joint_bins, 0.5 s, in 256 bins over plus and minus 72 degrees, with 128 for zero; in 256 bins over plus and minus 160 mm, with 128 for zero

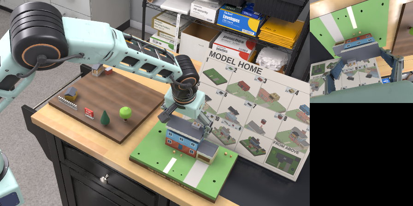R joints 46 36 31 94 -5 40 -42, 603 -167 127, 32 14 -94, -40 92 0, 117. Torso joints 419. Base. Camera 53 -676 865, 47 58 -66, 81 -59 6

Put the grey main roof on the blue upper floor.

127 129 128 129 128 127 128 196 128 128 128 128
